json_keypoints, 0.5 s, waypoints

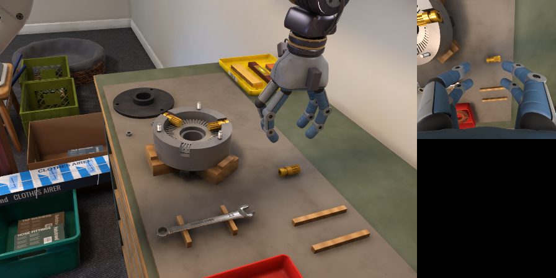R 973 101 127, -1 1 -100, 99 -11 -1, 55, tips 18 -36 146, 18 36 147, -18 35 147, -18 -35 147. Base. Camera 617 -377 483, 31 77 -56, 94 -35 4
{"arm": {"points": [973.6, 99.9, 247.1, 935.2, 104.9, 127.5, 1010.1, 96.8, 126.8], "thumb": [18.4, -35.5, 146.3], "index": [18.4, 35.8, 146.8], "middle": [-18.4, 35.4, 146.8], "ring": [-18.4, -35.2, 146.7]}, "base": [0.0, 0.0, 0.000]}

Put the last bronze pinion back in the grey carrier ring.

{"arm": {"points": [996.1, 83.0, 175.9, 957.4, 83.7, 56.2, 1033.0, 83.4, 55.7], "thumb": [18.4, -35.5, 146.2], "index": [18.4, 35.6, 146.5], "middle": [-18.4, 34.8, 146.9], "ring": [-18.4, -34.7, 146.9]}}
